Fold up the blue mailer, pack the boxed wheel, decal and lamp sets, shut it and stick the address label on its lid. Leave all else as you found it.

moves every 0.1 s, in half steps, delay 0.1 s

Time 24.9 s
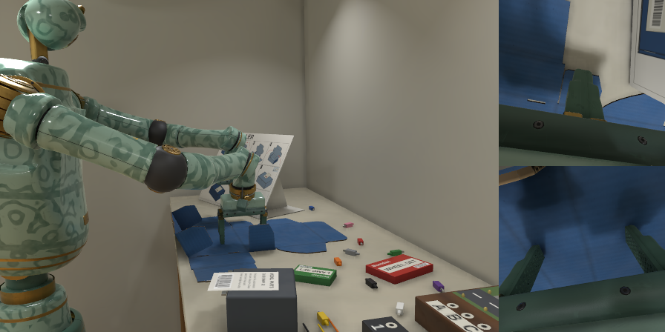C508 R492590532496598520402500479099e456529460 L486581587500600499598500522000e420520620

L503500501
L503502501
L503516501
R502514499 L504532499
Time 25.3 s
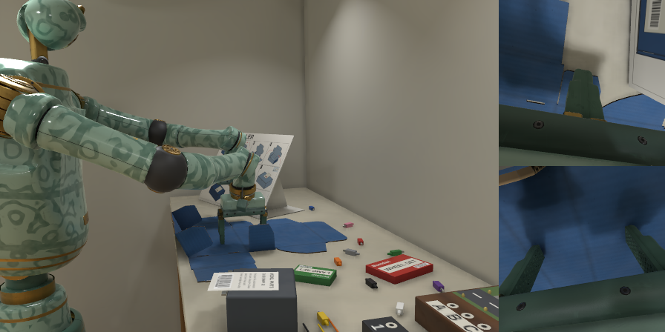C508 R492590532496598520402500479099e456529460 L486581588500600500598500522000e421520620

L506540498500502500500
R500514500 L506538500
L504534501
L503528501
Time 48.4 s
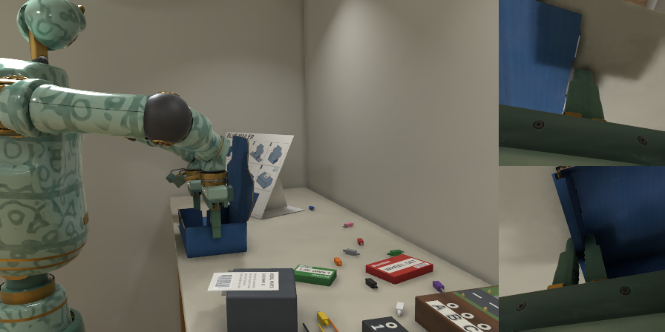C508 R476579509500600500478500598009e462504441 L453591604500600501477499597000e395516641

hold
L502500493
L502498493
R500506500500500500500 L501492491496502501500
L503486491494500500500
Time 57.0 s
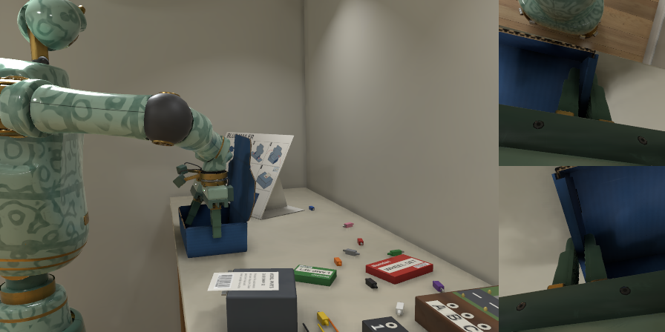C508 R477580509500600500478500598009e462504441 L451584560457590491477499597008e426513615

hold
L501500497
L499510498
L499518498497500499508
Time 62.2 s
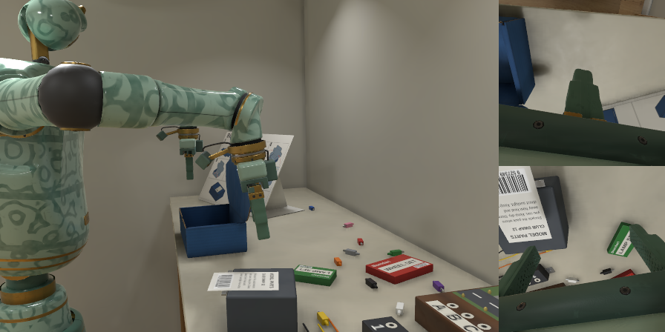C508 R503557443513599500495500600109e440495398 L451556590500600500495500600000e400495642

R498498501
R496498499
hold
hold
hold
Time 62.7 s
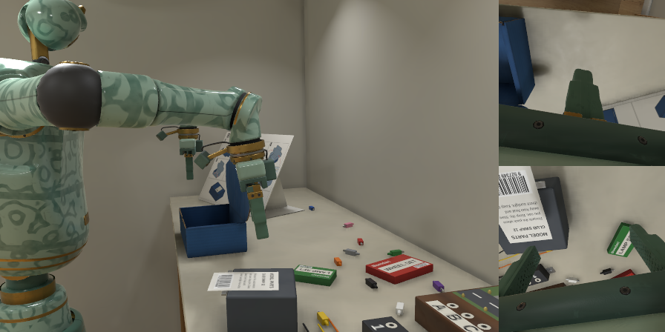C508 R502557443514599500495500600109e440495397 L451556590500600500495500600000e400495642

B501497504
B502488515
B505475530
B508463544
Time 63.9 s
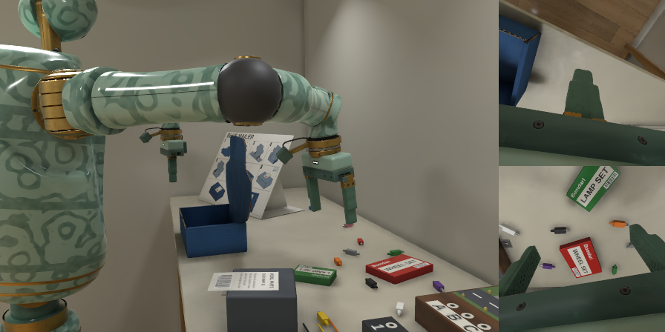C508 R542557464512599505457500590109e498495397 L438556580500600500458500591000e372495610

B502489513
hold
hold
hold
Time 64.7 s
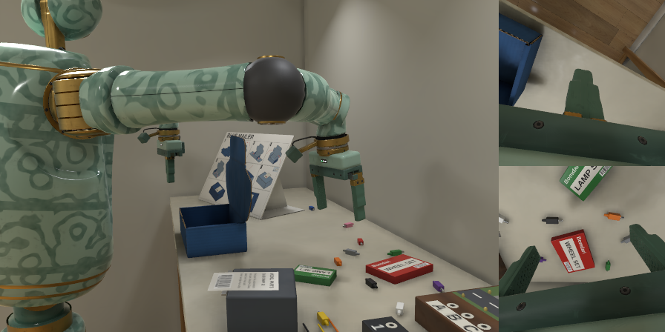C508 R545557467512599506454500589109e506495399 L437556579500600500455500589000e370495605

R571530512506500492500
R585536514505500490500
R585536516505500490500
R583534517507500489500
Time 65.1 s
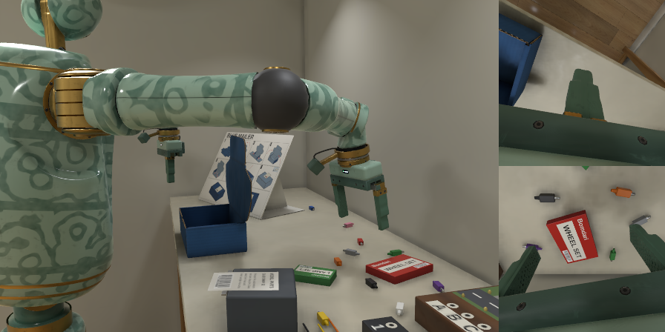C508 R559563469517598509454500589109e508498404 L437556579500600500455500589000e370495605

R578532512506500487500
R549520507
R518506503
R502498499
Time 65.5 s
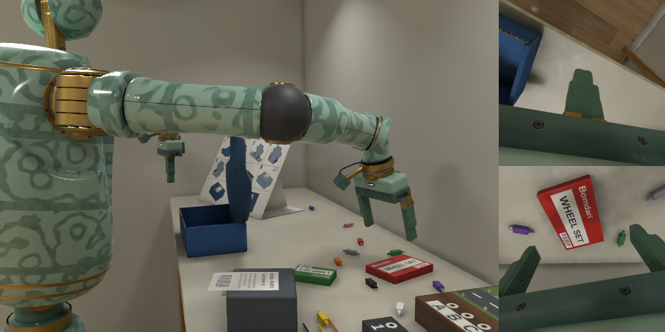C508 R572569471522597512454500589109e510503413 L437556579500600500455500589000e370495605

hold
hold
hold
hold
R501498497
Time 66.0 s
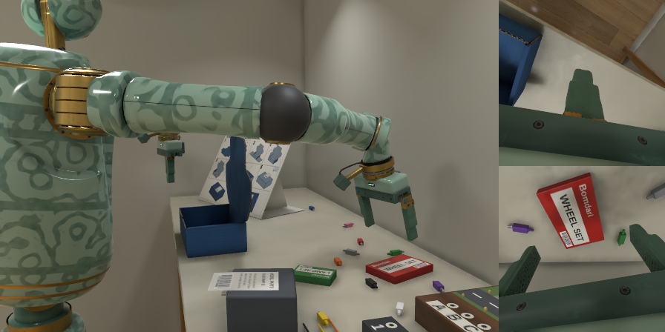C508 R572569471523597512454500589109e510503413 L437556579500600500455500589000e370495605

hold
hold
hold
R508532498500496500500
R516566497500494500500
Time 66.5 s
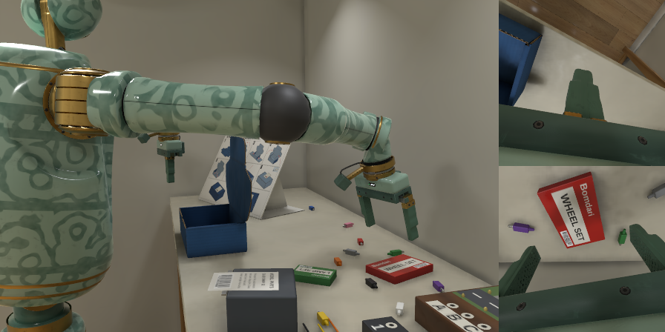C508 R573569471523597512454500589109e510503413 L437556579500600500455500589000e370495605

R518574498500494500500
R516566499500494500500
R511550501
R508538504
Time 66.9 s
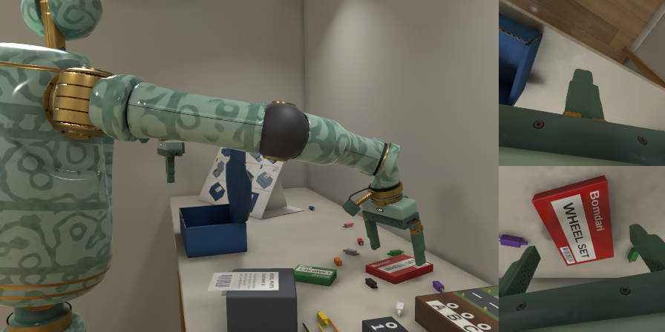C508 R577583470522597513450500587109e510511420 L437556579500600500455500589000e370495605

R506526504
R503516501501500497464
R500506500
R499502498500500500500
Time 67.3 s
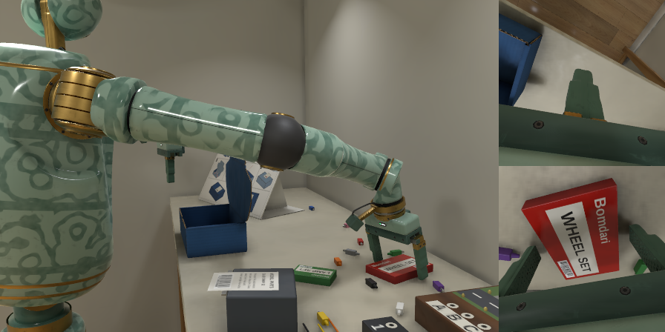C508 R578590471522597513450500586095e510515423 L437556579500600500455500589000e370495605

hold
R498496501
R497474499500500500494e504478488
R497444497
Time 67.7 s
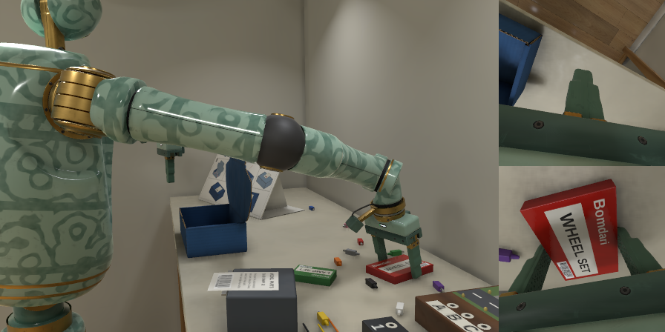C508 R578590471522597513450500586078e510515423 L437556579500600500455500589000e370495605

R492416494
R484400495
R458402495497502505500
R427420495496504508500
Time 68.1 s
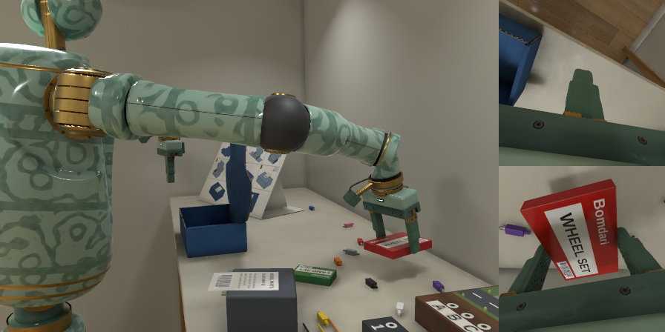C508 R576573470523596513450500587078e511506416 L437556579500600500455500589000e370495605

R393450495494508513500
R370478496492510515500
R362490497493510517500e486478458
R360494496493510517500e490480470
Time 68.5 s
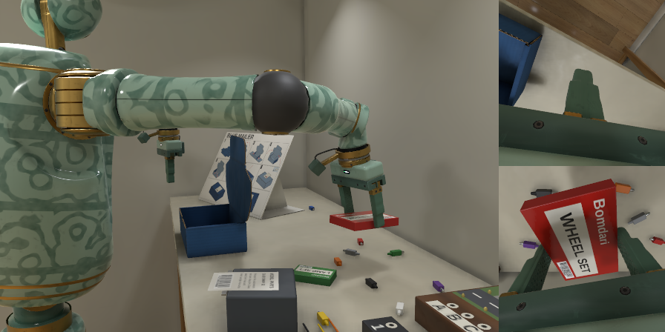C508 R554562470517598509455500589078e508499404 L437556579500600500455500589000e370495605

R360494496493510517500e493482477
R358496496491510518500e495488485
R360494502492510520500
R360496508493510517500
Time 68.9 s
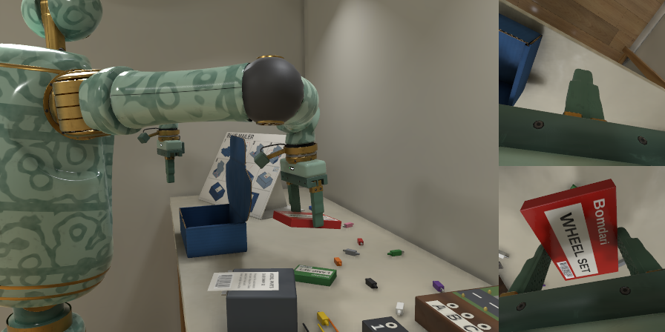C508 R524561469506600503462500592078e506495398 L437556579500600500455500589000e370495605

R366496527495512510500
R372496546497512505500
R380498565500512500500
R389500579503510497500
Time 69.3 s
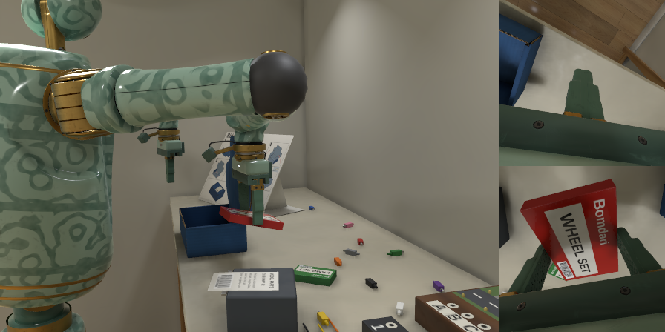C508 R495560476499600499470500595078e509492406 L437556579500600500455500589000e370495605

R405500590504508492500
R417500601505506490500
R435502610506504487500
R449504614506502485500
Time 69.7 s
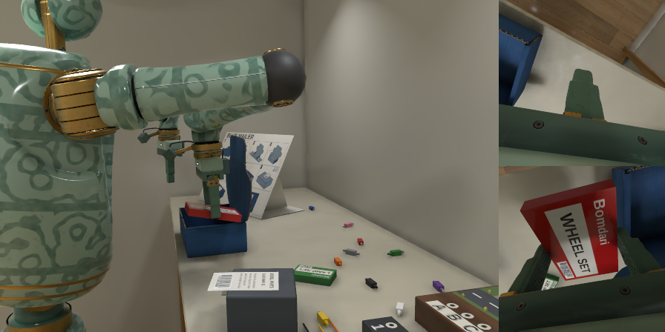C508 R475560495505600500477501597078e511488437 L437556579500600500455500589000e370495605

R456504616505500484500
R460504616507498483500e443504620
R461504618507498483500e435510610
R462504609507500483500e431506596
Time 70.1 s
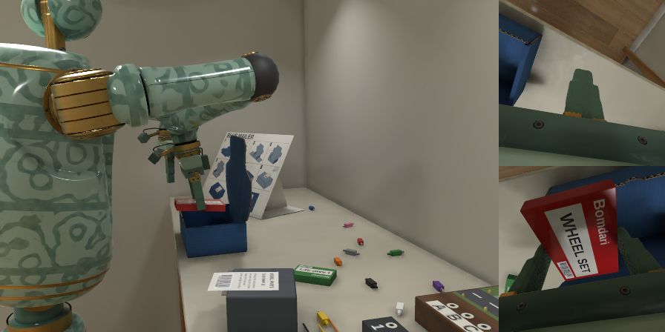C508 R465562520518598503477501597078e501486467 L437556579500600500455500589000e370495605

R474500569
R491498524
hold
R499498498502500499500
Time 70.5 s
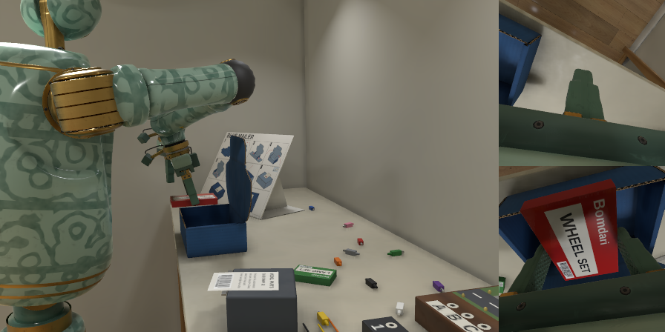C508 R461562535525597505477501597078e492487480 L437556579500600500455500589000e370495605

hold
R498500501
R506502500
R540514506
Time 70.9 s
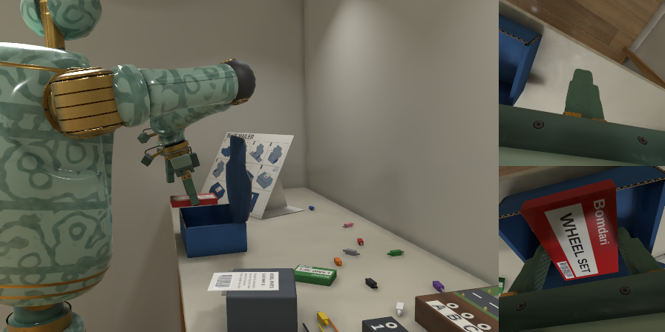C508 R461562535525597506477500597078e492487480 L437556579500600500455500589000e370495605

R569530511500502500500
R555554507
R526574502
R504580501
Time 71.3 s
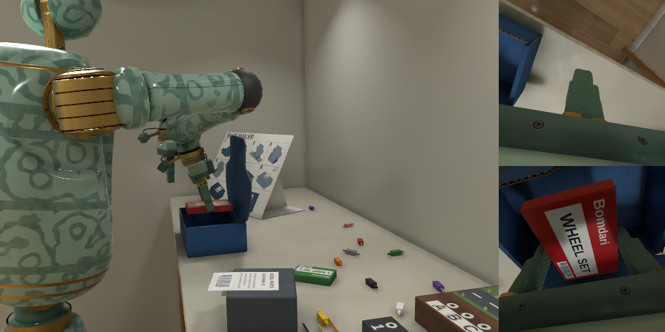C508 R471569537525597505478500598078e495493477 L437556579500600500455500589000e370495605

R498576501
R497560499
R497540499
R497522499
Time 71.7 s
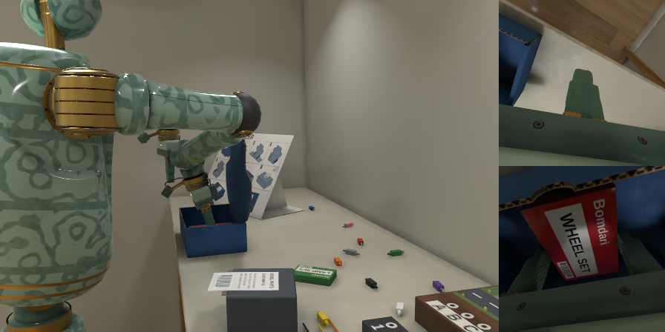C508 R472586537525597505478501598078e494505478 L437556579500600500455500589000e370495605

R497510499500500500524
hold
R500500500
hold
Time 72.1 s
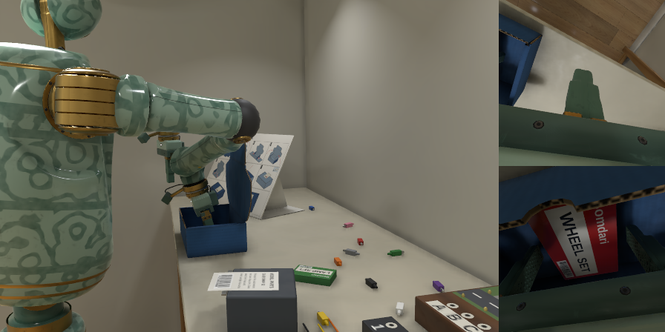C508 R472589537525597505478501598102e493507478 L437556579500600500455500589000e370495605

R498494501
R496466499
R495434497
R490410495
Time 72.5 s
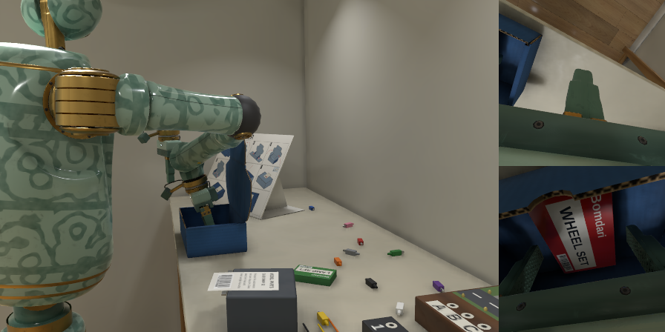C508 R472584537525597505478500598102e494505478 L437556579500600500455500589000e370495605

R487402487501500502497
R494418456498500507500e529444461
R506440416494500515500e548462427
R517464385494500521496e559478397
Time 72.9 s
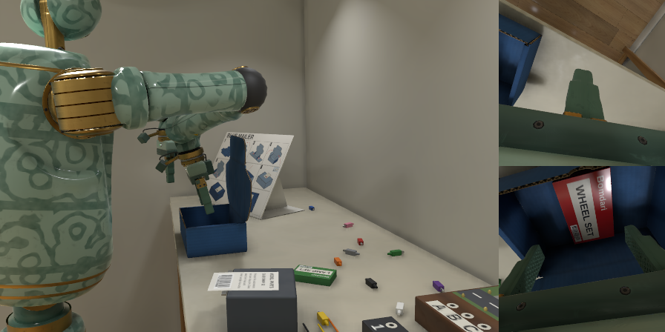C508 R470566530522597506478499598099e497492474 L437556579500600500455500589000e370495605

R523480370493500523492e558492376
R526488367493502523500e551502361
R533490369493500523500e537506351
R545492374491488518500e522512348
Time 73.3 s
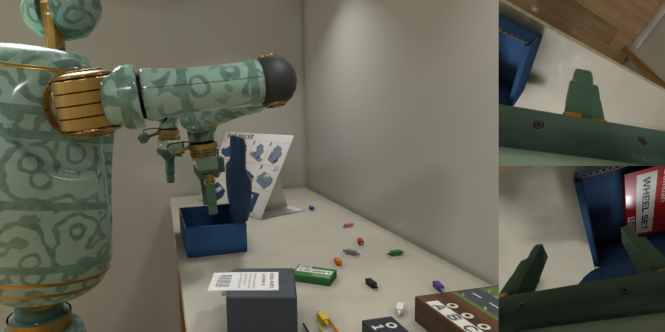C508 R475561503505600503478499598091e509489447 L437556579500600500455500589000e370495605

R559494378492478513500
R573498388494470508500
R583500393496464506500
R585500392496462506500
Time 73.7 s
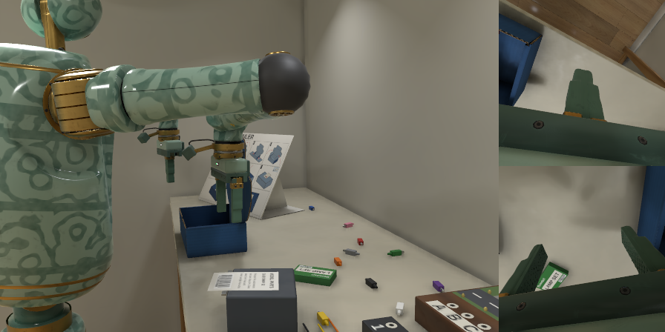C508 R489560477496600499461499592091e511492413 L437556579500600500455500589000e370495605

R581500387495462504500
R571502382496458501500
R563502378499456498500
R558500376501456496500
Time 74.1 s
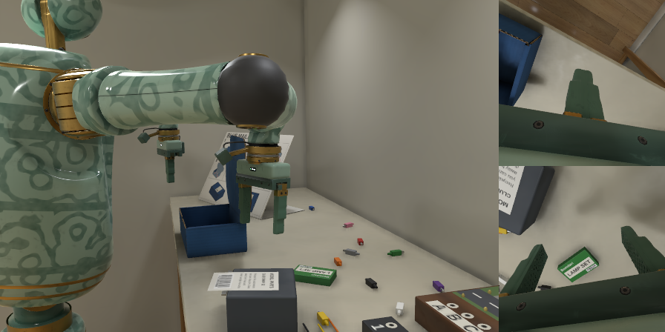C508 R505560453494600497435499576091e500496386 L437556579500600500455500589000e370495605

R552500371499456496500
R548502371499456498500
R546504371499456498500
R538508367499458498500
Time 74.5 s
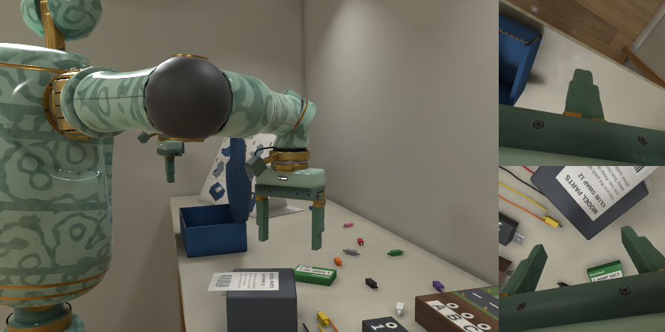C508 R516560425497600497413499550091e482498367 L437556579500600500455500589000e370495605

R528512367501460497500e421512452
R519516365501462497500e424520462
R511522366499462498500e426520467
R508524365500462500500e437520476
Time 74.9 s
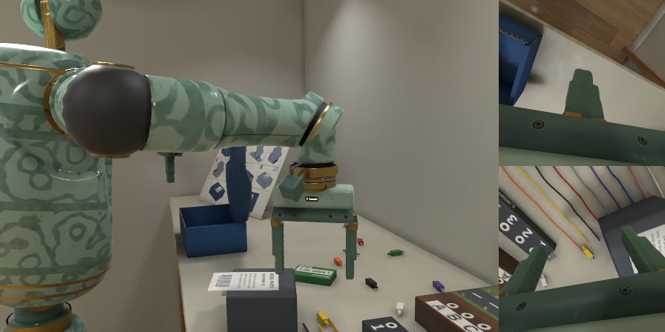C508 R521563396499600499402500522091e465500356 L437556579500600500455500589000e370495605

R506524365502464499500e444524483
R508524363501464497500e454526488
R505522374499466498500e468522494
R501512420500478500500e485518501
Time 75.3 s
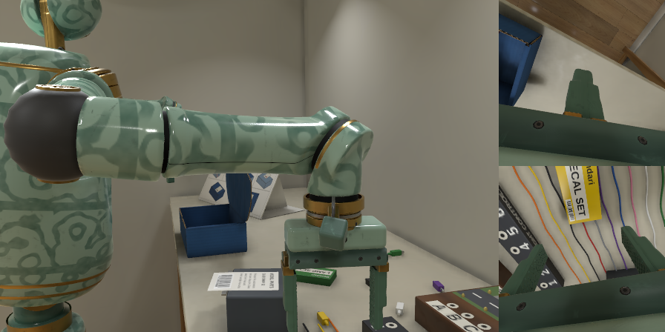C508 R522568368500600501400500494091e453505353 L437556579500600500455500589000e370495605

Re494508500
R499500496497500499500
R499500498
R499506496
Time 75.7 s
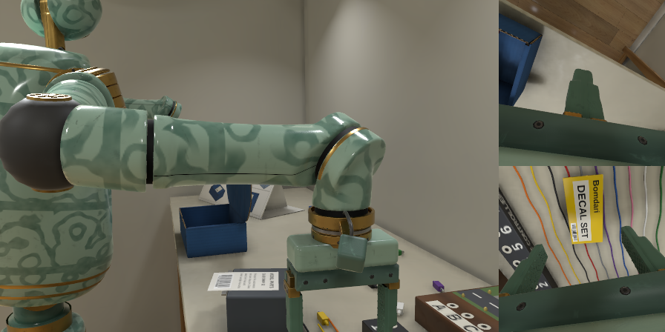C508 R522569361500600501401500488091e451507352 L437556579500600500455500589000e370495605

R498534492500510500500
R494562487500520500500
R492570488500520500500e497518503
R492564490499516498500e501522504
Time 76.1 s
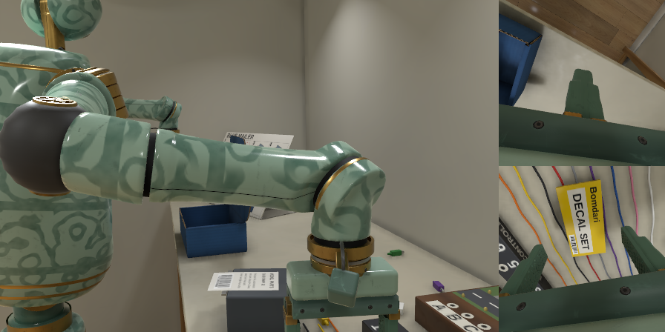C508 R521579359499600500400500497091e451508353 L437556579500600500455500589000e370495605

R496550495e503514503
R497538499e505508503
R498526501500500500500e505508503
R500516500500500500460
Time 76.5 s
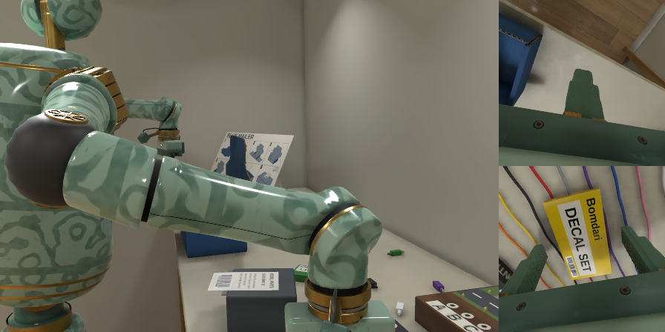C508 R520589358500600500400500502091e452511353 L437556579500600500455500589000e370495605

R500508500
hold
hold
R500494500
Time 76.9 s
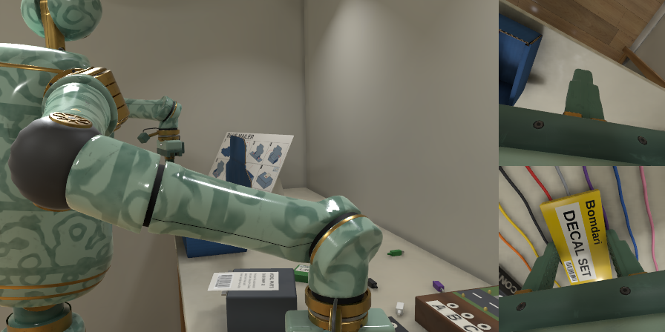C508 R520591359500600500400500502056e452512354 L437556579500600500455500589000e370495605

R500474500500500500494
R498448501
R498422501e487484494
R498406507e489478493
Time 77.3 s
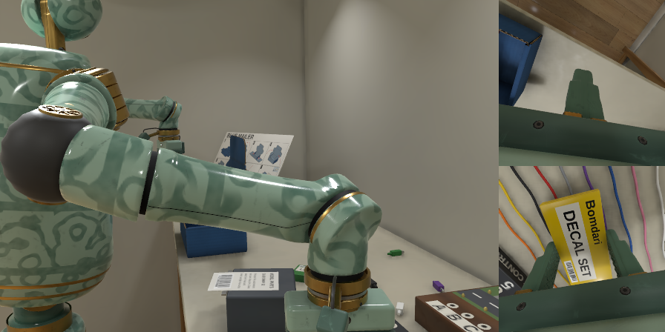C508 R520583359500600500400500502056e451510353 L437556579500600500455500589000e370495605

R497406530501506502500e498470492
R498418559499512503500e508468498 Le498498501
R499446593498518501500e524468503
R498474621499522503500e536476507
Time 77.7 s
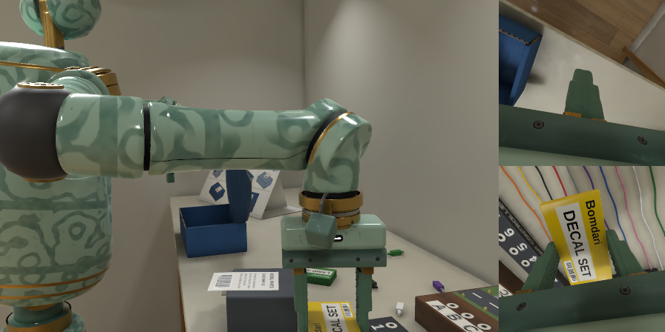C508 R520564368501600499400501509056e450504352 L437556579500600500455500589000e370495605

R497488632499524503500e553482514
R496490634499526503500
R493492631501526502500
R489494632500526500500
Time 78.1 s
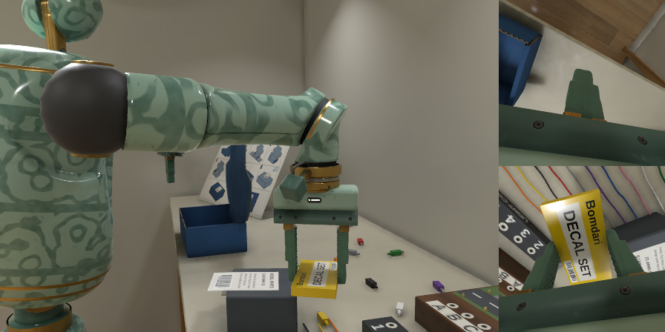C508 R520561396499600497404500527056e460500355 L437556579500600500455500589000e370495605

R480494631500530500500
R472496631499534503500
R462498626499538503500
R454498623501542502500e580500564
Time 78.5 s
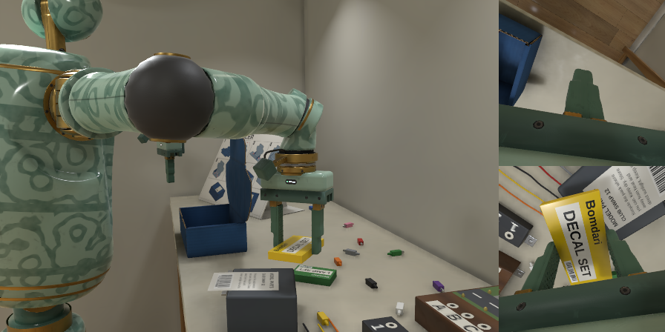C508 R516560424498600495413501550056e478497364 L437556579500600500455500589000e370495605

R450498622501542502500e577498574
R448498622501542502500e577494588
R443500620499544503500e574492596
R437498615501542502500
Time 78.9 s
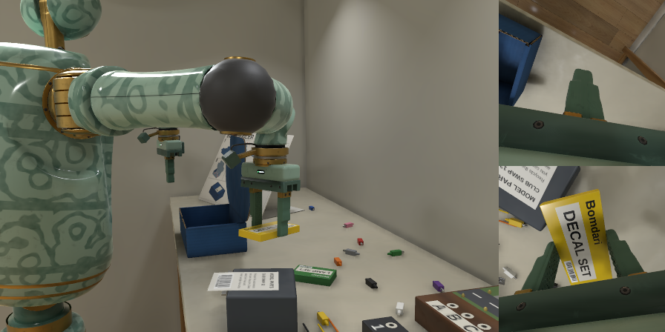C508 R505560451496600495434501575056e496497380 L437556579500600500455500589000e370495605

R427498610502540499500
R421498606503538497500
R416500603505536496500
R415500601505536496500
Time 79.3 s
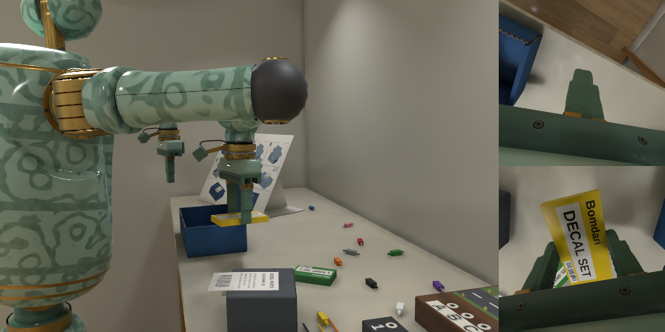C508 R490560475496600497459501591056e508495404 L437556579500600500455500589000e370495605

R422500603503530497500
R432502607503522497500
R441504610
R452504610
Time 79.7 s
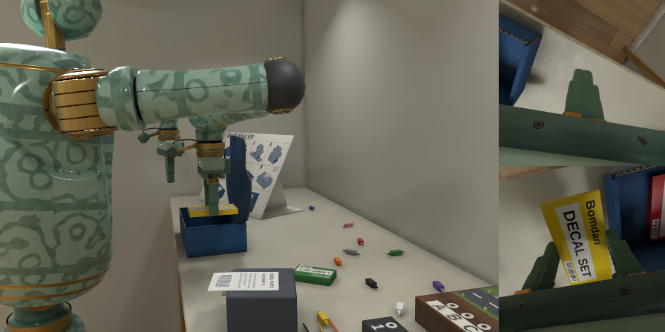C508 R474561499499600499478501598056e512492435 L437556579500600500455500589000e370495605

R458506609502500499500
R458506611e458514609
R459506612504500499500e452518602
R464506607e448514591
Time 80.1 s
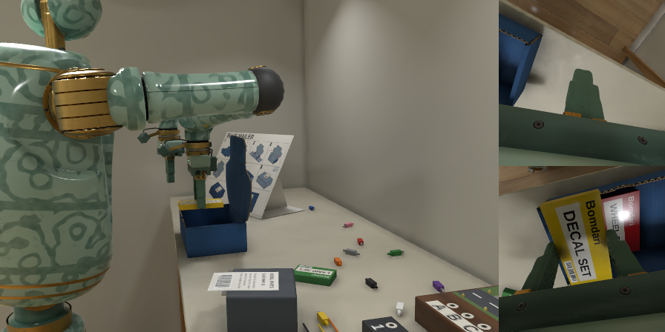C508 R465562523499600498478501598056e505493461 L437556579500600500455500589000e370495605

R478502566e465508554
hold
R500500500502500499500
hold
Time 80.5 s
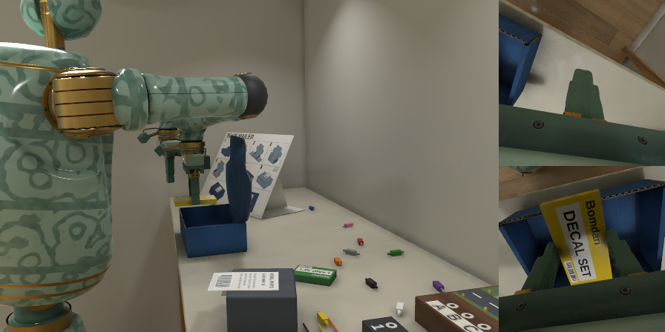C508 R461563534499600500478500598056e498495473 L437556579500600500455500589000e370495605

R505502503
R534514508
R561530512
R549548509
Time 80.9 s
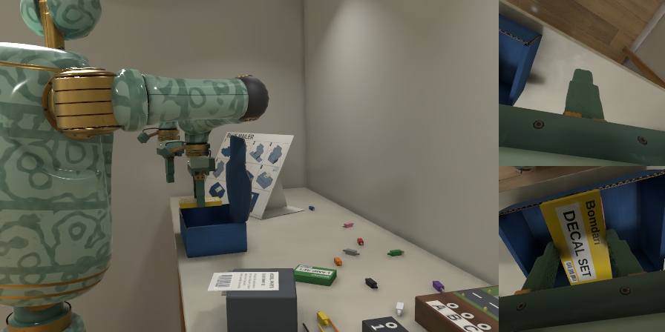C508 R466565535500600500478500598056e498496473 L437556579500600500455500589000e370495605

R525564505
R507566502
R500560500
R497546499
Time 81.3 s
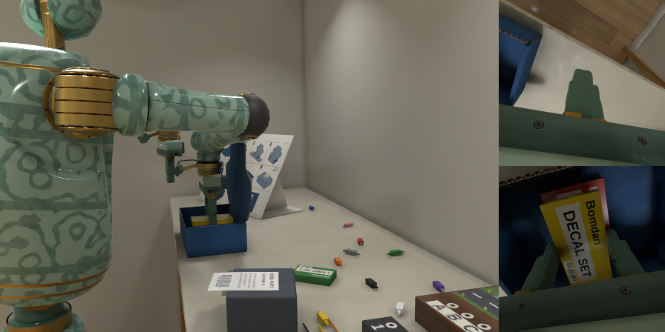C508 R471579536499600499478501598056e498505472 L437556579500600500455500589000e370495605

R499532498
R500518500
R498508501502500499524
R498502501
